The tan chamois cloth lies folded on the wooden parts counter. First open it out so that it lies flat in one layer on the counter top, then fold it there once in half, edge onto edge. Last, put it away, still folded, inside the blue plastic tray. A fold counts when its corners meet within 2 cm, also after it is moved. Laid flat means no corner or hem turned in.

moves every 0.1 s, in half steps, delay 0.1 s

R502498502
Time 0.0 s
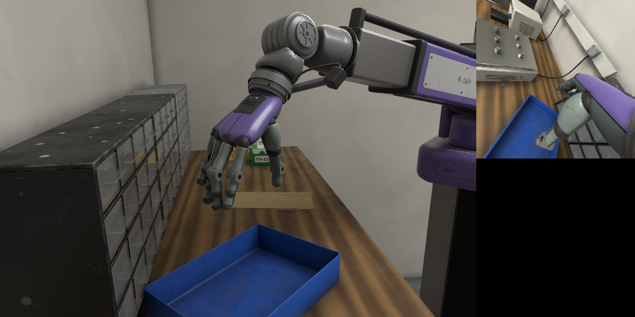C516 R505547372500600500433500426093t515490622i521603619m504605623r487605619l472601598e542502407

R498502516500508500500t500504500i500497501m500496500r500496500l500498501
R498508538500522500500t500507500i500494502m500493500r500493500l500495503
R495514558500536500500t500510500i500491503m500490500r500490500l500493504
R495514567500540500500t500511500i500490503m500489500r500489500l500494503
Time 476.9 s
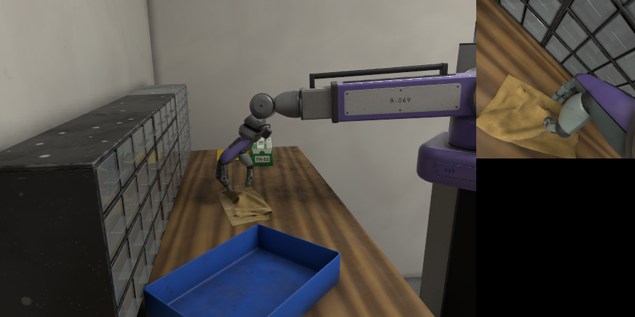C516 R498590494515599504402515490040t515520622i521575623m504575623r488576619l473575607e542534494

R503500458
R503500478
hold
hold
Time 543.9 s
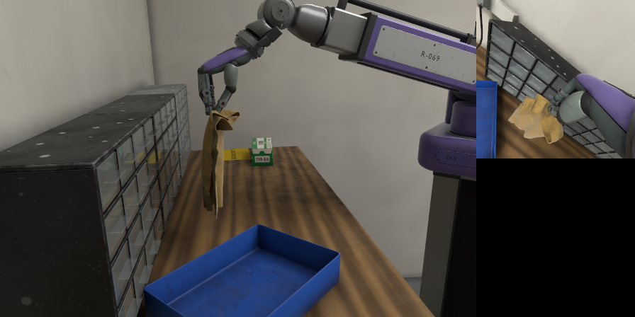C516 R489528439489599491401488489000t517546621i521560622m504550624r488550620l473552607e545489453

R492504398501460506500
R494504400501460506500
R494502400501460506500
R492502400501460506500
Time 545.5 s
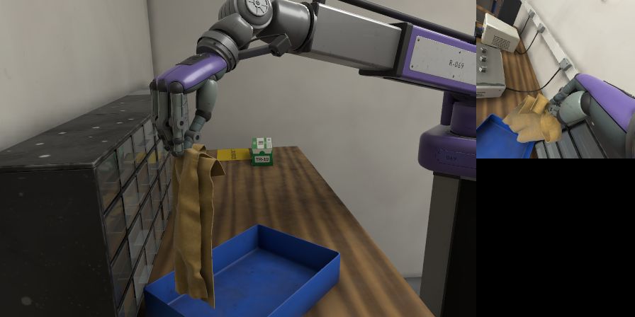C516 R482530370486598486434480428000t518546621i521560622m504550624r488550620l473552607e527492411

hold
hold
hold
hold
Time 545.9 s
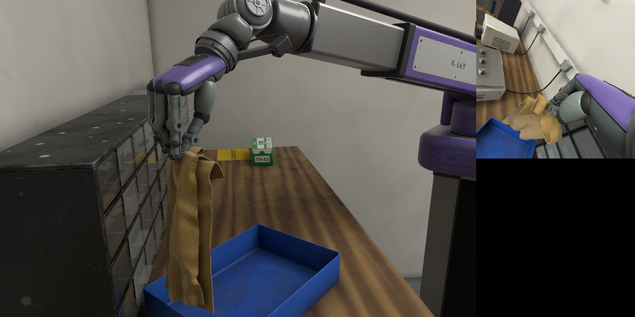C516 R482530368486598486434480428000t518546621i521560622m504550624r488550620l473552607e527492409

hold
R501498504
hold
hold
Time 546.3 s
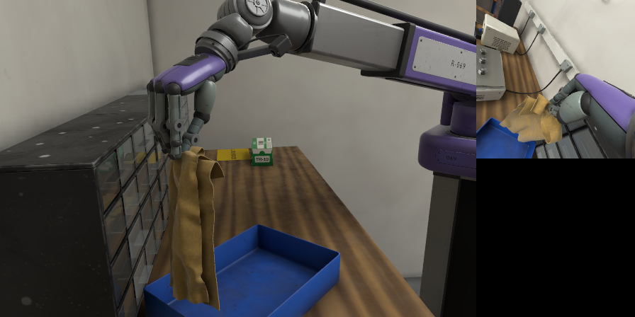C516 R482530368486598485434480428000t518546621i521560622m504550624r488550620l473552607e527492409

hold
hold
hold
hold
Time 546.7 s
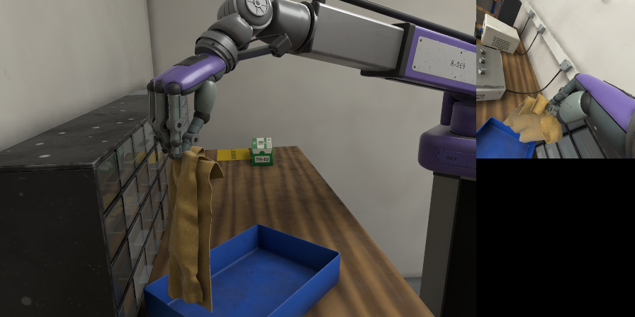C516 R482530368486598485434480428000t518546621i521560622m504550624r488550620l473552607e527492409

hold
hold
hold
hold
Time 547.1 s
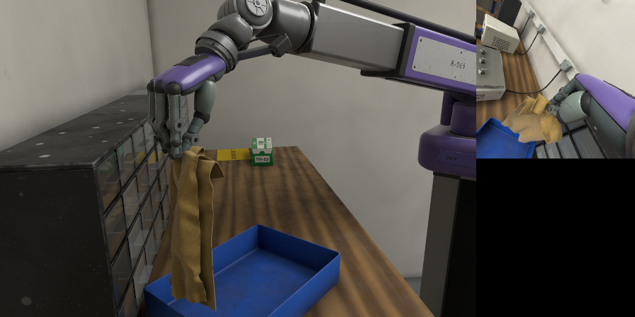C516 R482530368486598485434480428000t518546621i521560622m504550624r488550620l473552607e527492409

hold
hold
hold
hold
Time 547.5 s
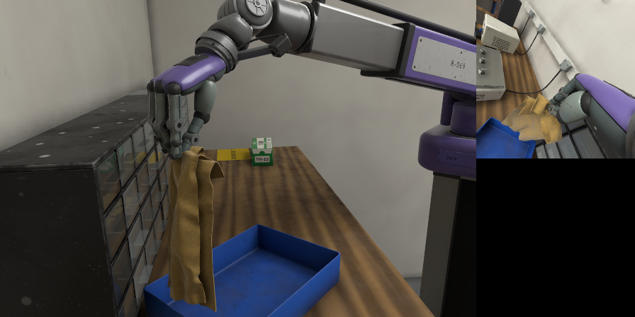C516 R482530368486598485434480428000t518546621i521560622m504550624r488550620l473552607e527492409

hold
hold
hold
hold
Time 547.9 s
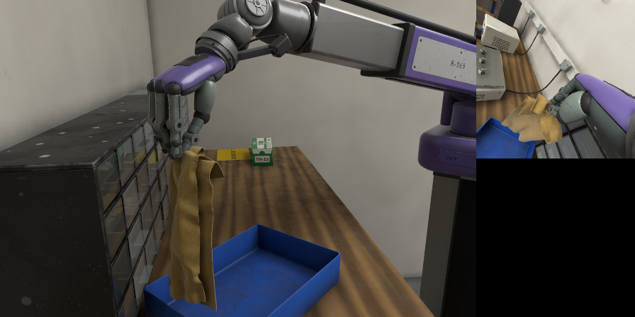C516 R482530368486598485434480428000t518546621i521560622m504550624r488550620l473552607e527492409

hold
hold
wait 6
R505518505
R508538508
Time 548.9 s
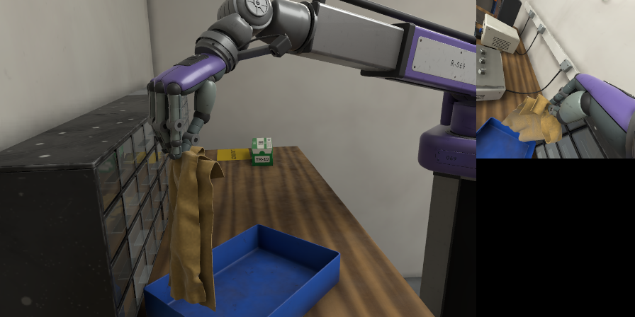C516 R482530368486598485434480428000t518546621i521560622m504550624r488550620l473552607e527492409

R512558511
R515566514500500498500
R516570518508500492500
R520568521516500485500
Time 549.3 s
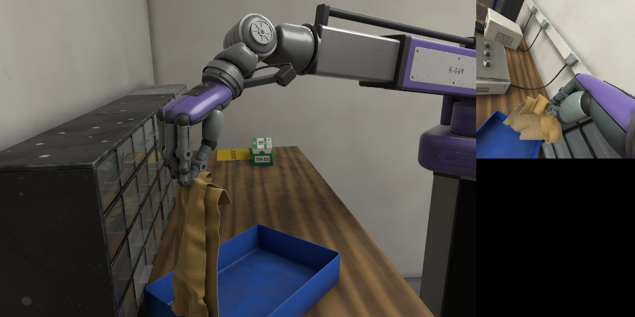C516 R485542370487598486434481428000t518546621i521560622m504550624r488550620l473552607e529500411

R521564523520500482500
R525562528520500482500
R528558533522500482500
R531558536523500480500
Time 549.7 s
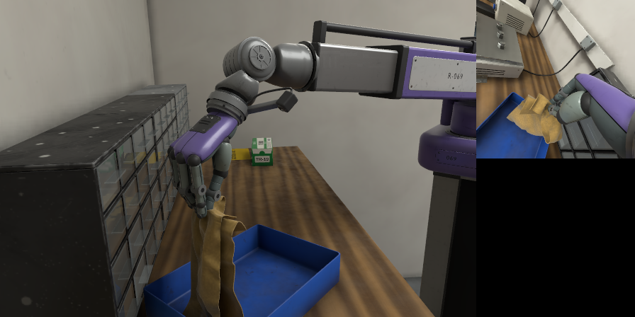C516 R489555375498600498432497426000t518546621i521560622m504550624r488550620l473552607e528507410

R533556534521500480500
R533554536521498480500
R533554538521498480500
R533554538523500480500
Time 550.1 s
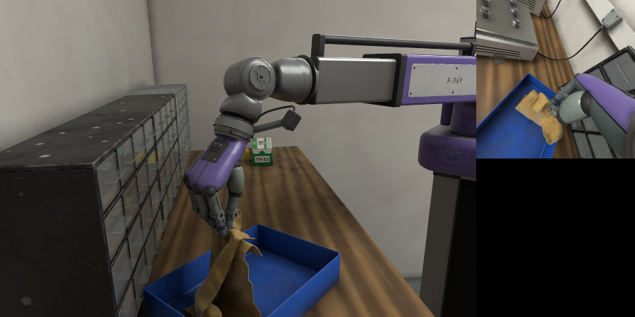C516 R496566382511599512434517427000t518546621i521560622m504550624r488550620l473552607e528513410

R533552538523500480500
R534550538521500480500
R536550541521500480500
R536550541520500482500
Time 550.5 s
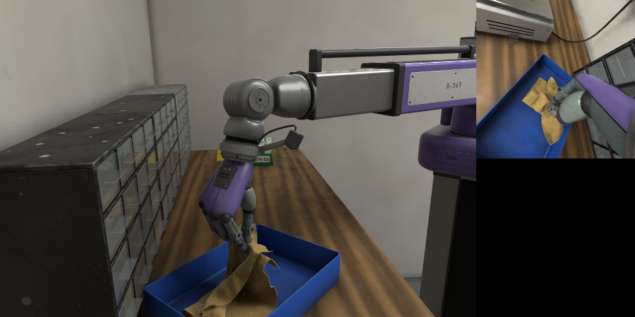C516 R502575389522594524437533430000t517546621i521560622m504550624r488550620l473552607e528519410

R538550541518500484500
R536548541515500487500
R536544541
R533540536
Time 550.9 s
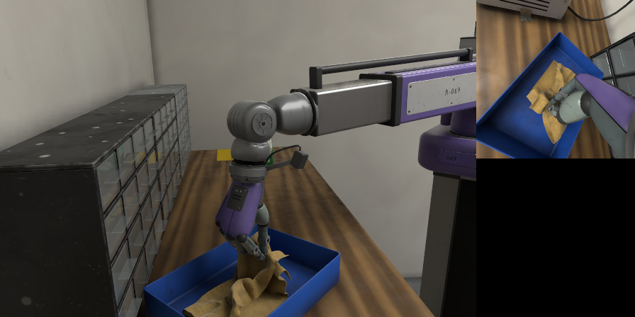C516 R510586398533587536441549436000t517546621i521560622m504550624r488550620l473552607e529527411

R528532531
R521524523
R511512513
R505504505
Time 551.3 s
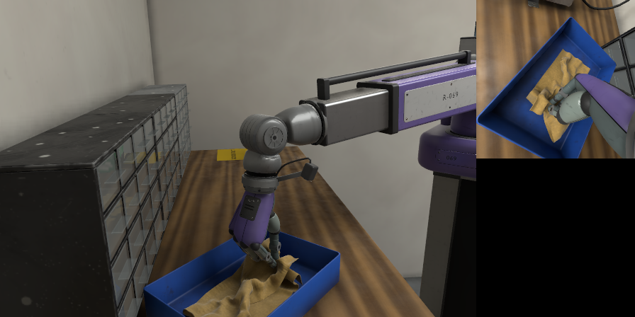C516 R515592403534587536441550436000t517546621i521560622m504550624r488550620l473552607e534532416

hold
hold
hold
hold
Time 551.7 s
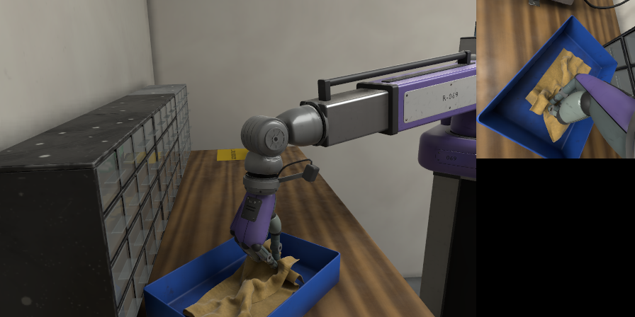C516 R515593404533587537441550436000t517546621i521560622m504550624r488550620l473552607e535533417

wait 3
R508500508
R513502515
R518504518
R518502518
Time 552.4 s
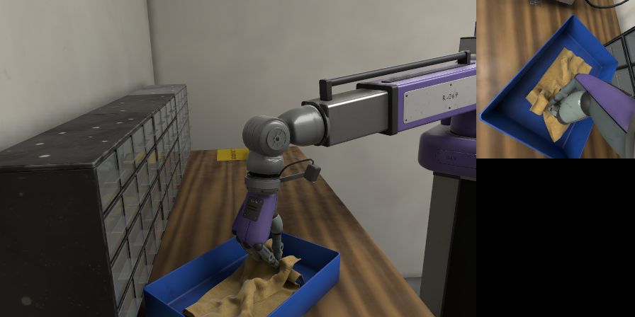C516 R516593405533587537441550436000t517546621i521560622m504550624r488550620l473552607e536533418

R518502518
R516502518
hold
hold
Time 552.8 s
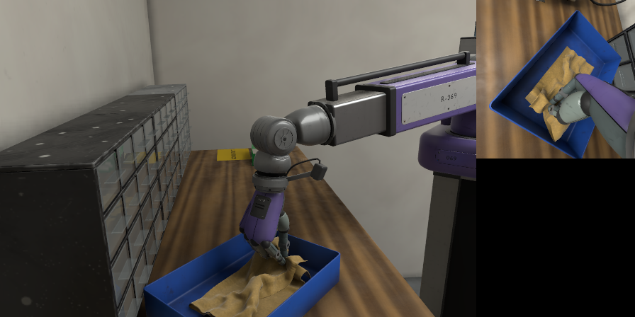C516 R520594408533587536441549436000t517546621i521560622m504550624r488550620l473552607e539534421

hold
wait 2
R500508500
R498518498
R497526495
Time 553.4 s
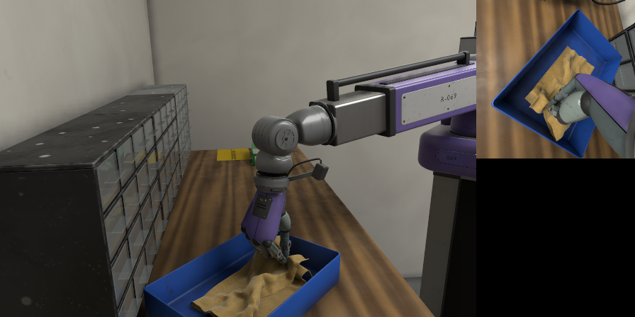C516 R520594409533587537441550436000t517546621i521560622m504550624r488550620l473552607e540534421

R495524495
R497514497
hold
hold
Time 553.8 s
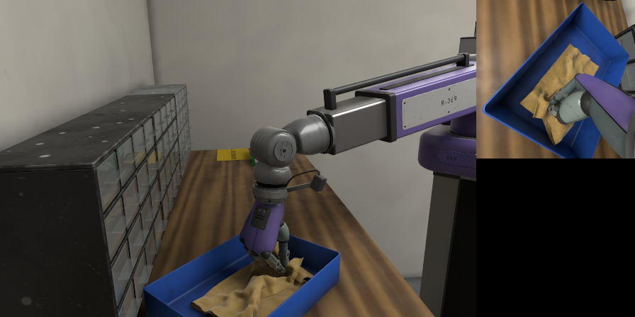C516 R519599408534587537442550436000t517546621i521560622m504550624r488550620l473552607e538538420

hold
Rm500493497
Rt499505497i500498499m500500498r499505501l499505501
R500494500t498490500i500505500m499510499r500511501l499509501
R498492498t498480501i500509501m500516500r500518500l500514501
R495488495t497477502i500510501m500515500r501514499l501515501
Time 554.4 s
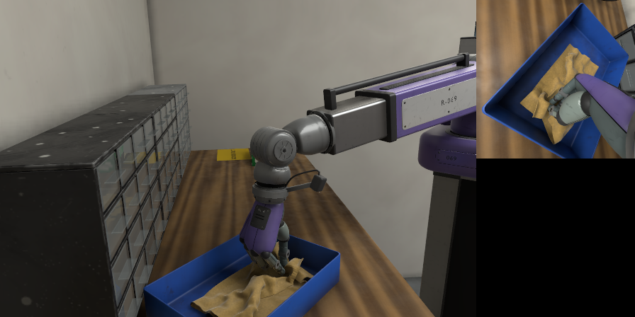C516 R519599407533587537441550436000t518546620i521561623m504552623r487554620l472556607e539538420

R490486492t499485501i500506500m500511499r500508499
R485482484m500506499r500505499l500507500
R482480480
R479474477498500502500l500502500
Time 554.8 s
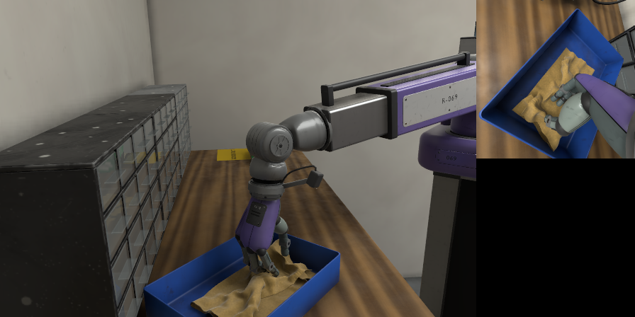C516 R517596405533587537441550436030t515525622i521570623m504569623r488569619l472571608e537536418

R477466476497500503500r500501500
R472456471495500505500
R467448466492500507500
R461436463490500508500
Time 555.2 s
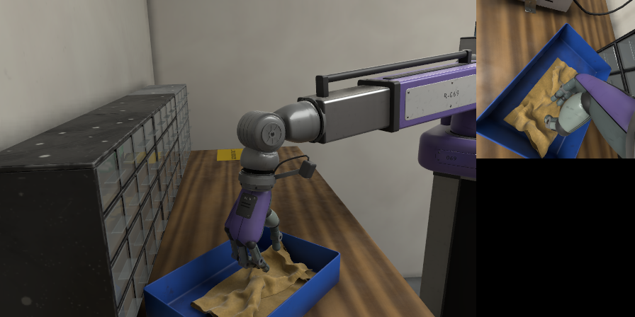C516 R512589400532588535440547435031t515524622i521570623m504570623r488571619l473572608e533531415

R461428463490500508500t500501500
R465426465490500508500
R468430470492500508500
R473438475
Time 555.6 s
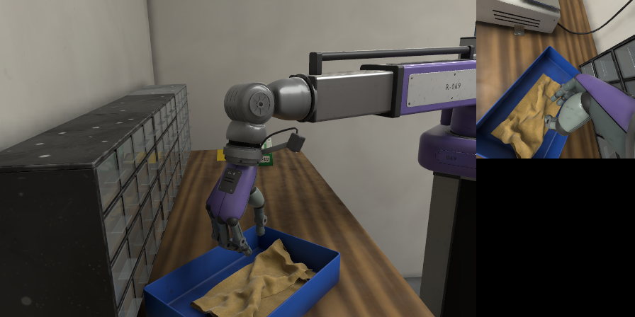C516 R504576392527592529438539432030t515525622i521570623m504570623r488571619l473572608e528520411

R478450481
R486470489
R495486495
hold
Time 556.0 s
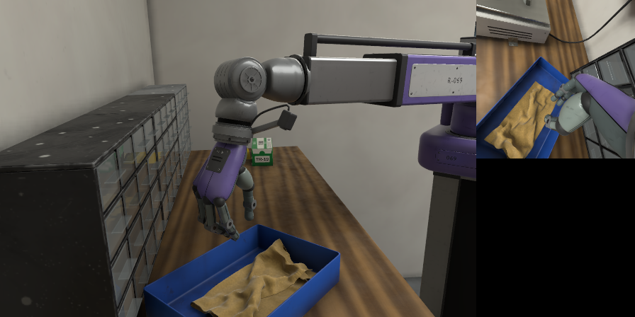C516 R500568389525593528437538432030t515525622i521570623m504570623r488571619l473572608e525512408

hold
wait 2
R496514501496500501500t500502500i500498500m500499500r500499500l500501500
R490532500493500505500t500505500i500495500m500495500r500496500l500498500
R485550501492500507500i500495500l500494500
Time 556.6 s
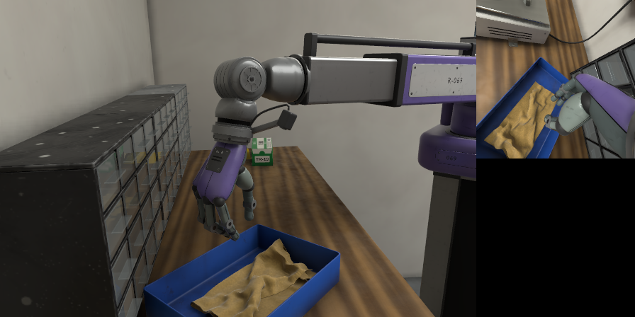C516 R500568388525593527437537431029t515525622i521570623m504570623r488571619l473572608e524513408

R482558500492500508500t500505500i500495500m500495500r500496500l500491500
R482566498490500508500t500504500i500495499m500495500r500496500l500498500
R482566498490500508500t500501500i500499500m501500500r500495500l500498500
R488562499492500508500t500505498i500497499m500499499l500498500
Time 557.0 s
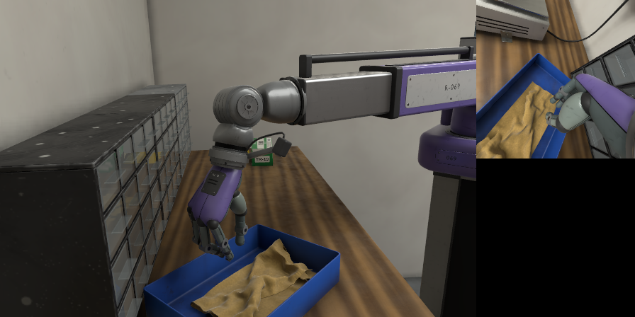C516 R496580388521595522436530429018t515531622i521564623m504564623r488566619l472565608e524523410

R494556501492500507500t500501500i500501500m500499500r500500501
R500546500495500505500m499500500r500499500
R500536500t500504499i500499500m500499500
R502520502t501511496i499494499m500498499
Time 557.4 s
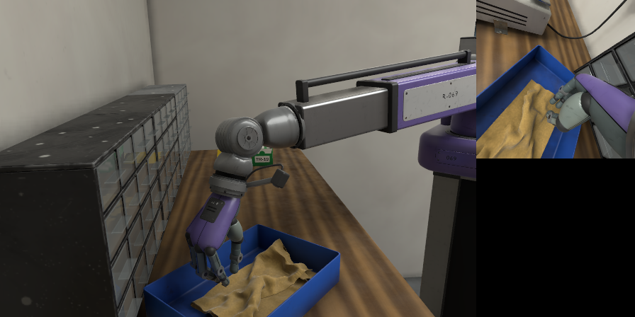C516 R494591387517597517435524428014t515533622i521563622m504563623r488563620l472564608e524533412

Rt501514495i499492499m501496499
R502498502t499497502i500502501m500500501
Rt499493503i500504501m500501501
Rt499491504i501504501m500501501
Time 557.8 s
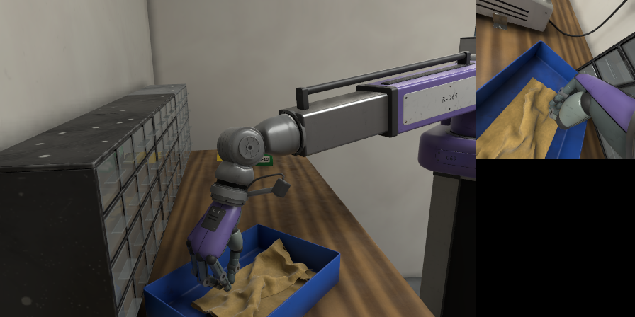C516 R494594388516597517435524428000t516543618i520557622m504560622r488562619l472563608e524536412

R500504500
R500516500t500498500
R502524500t500499500
R502526502
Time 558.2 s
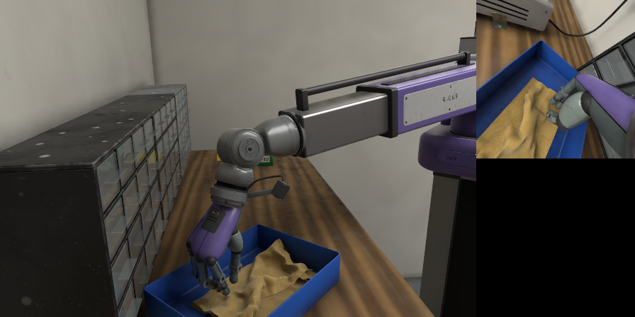C516 R494595387516597517435524428012t515535622i521561623m504561623r488562619l472563608e524537412

R502520502
hold
hold
hold
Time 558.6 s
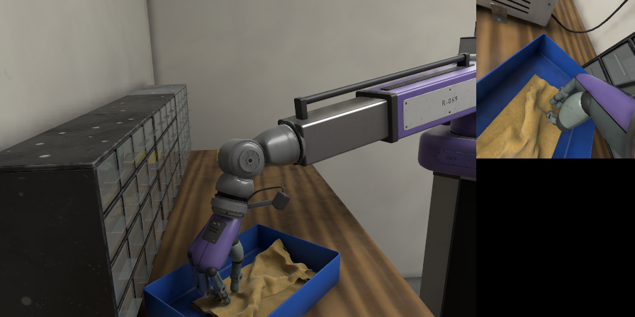C516 R494599387516597517435524428012t515534622i521561623m504561623r488562619l472563608e524540412

hold
R500500500
hold
R500502500
R502502502
R502504502
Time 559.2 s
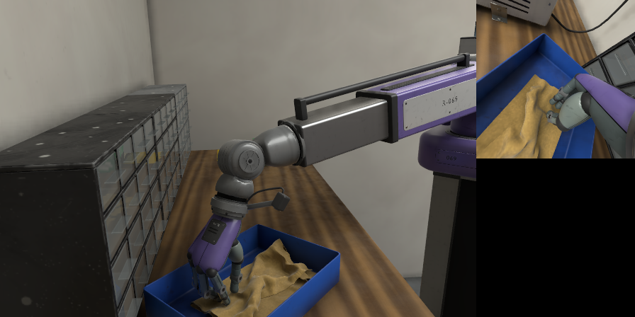C516 R494600387516597517435524428012t515534622i521561623m504561623r488562619l472563608e524541412

hold
R500502500
R500502500
hold
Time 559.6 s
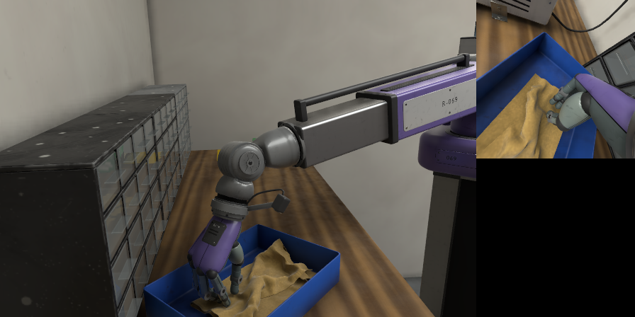C516 R494600387516597517435524428012t515534622i521561623m504561623r488562619l472563608e524541412

R502498500
R502498502
hold
Rm499501500
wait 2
Rm500501501
R502500500
R500502500
R493502492
